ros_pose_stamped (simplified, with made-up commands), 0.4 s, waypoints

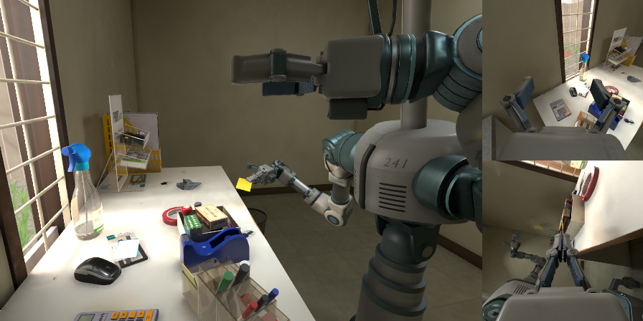R 317 -430 90, 78 62 0, 16 -20 -97, 0. L 511 187 443, 81 -58 -7, -58 -81 -11, 96. Base. Camera 598 492 429, -25 -93 -26, -97 25 3
right_pose: {position: {x: 0.3171, y: -0.4304, z: 0.0902}, orientation: {x: -0.670, y: 0.223, z: -0.388, w: 0.592}}
right_gripper: {position: 0.0000}
left_pose: {position: {x: 0.5114, y: 0.1873, z: 0.4430}, orientation: {x: 0.685, y: -0.259, z: 0.659, w: 0.171}}
left_gripper: {position: 0.0960}
base: {forward: 0.0000, left: 0.0000, turn_left: 0.000}

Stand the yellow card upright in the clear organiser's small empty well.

right_pose: {position: {x: 0.3560, y: -0.3655, z: 0.1733}, orientation: {x: -0.731, y: -0.007, z: -0.428, w: 0.531}}
left_pose: {position: {x: 0.5116, y: 0.1875, z: 0.4428}, orientation: {x: 0.685, y: -0.259, z: 0.659, w: 0.172}}
base: {forward: 0.0000, left: 0.0001, turn_left: 0.000}
